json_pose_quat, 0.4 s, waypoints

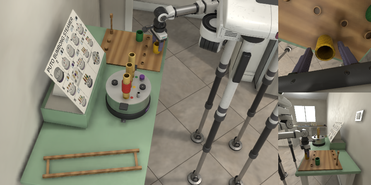R 504 -213 63, 0 0 -100, 59 -81 0, 61. Base. Camera 437 1314 1481, 6 -63 -77, -99 -16 5
{"arm": {"position": [0.504, -0.213, 0.063], "rotation": [0.002, 0.951, 0.309, 0.001], "gripper": 0.061}, "base": [0.000, 0.000, 0.000]}

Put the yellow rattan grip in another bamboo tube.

{"arm": {"position": [0.504, -0.213, 0.055], "gripper": 0.021}}
